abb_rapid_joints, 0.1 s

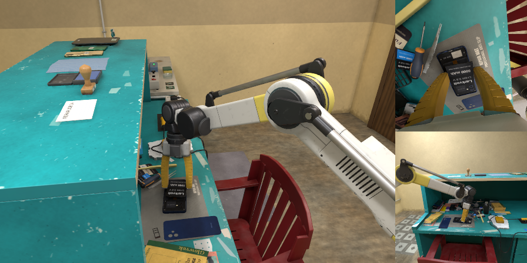R joints 59 64 116 8 98 -136, 423 -590 30, 4 19 -98, -98 21 0, 62. Torso joints 33. Camera 467 192 638, -13 -88 -46, -99 14 0
MoveAbsJ [59.0,63.6,116.1,7.5,98.2,-136.4], vmax, fine, tool0;
g_MoveTo 62.0;
Set_torso [33.4];

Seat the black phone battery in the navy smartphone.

MoveAbsJ [58.4,65.2,114.6,6.9,99.0,-141.7], vmax, fine, tool0;
g_MoveTo 58.7;
